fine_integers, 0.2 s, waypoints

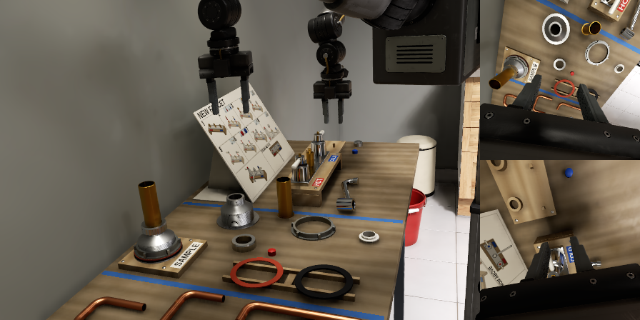R 403 -194 152, 1 -1 -100, -97 -23 -1, 34. L 400 330 319, 0 0 -100, -92 -39 0, 59. Base. Camera -238 1139 553, 58 -75 -33, -81 -58 -10
40332,-19450,15183,24578,-19508,236,3383,40049,32950,31904,-26180,17324,43,5942,0,0,0

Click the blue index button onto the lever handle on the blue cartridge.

38508,-30615,10183,24513,-19497,276,3383,40051,33018,31863,-26279,17194,-56,5942,5,0,-6
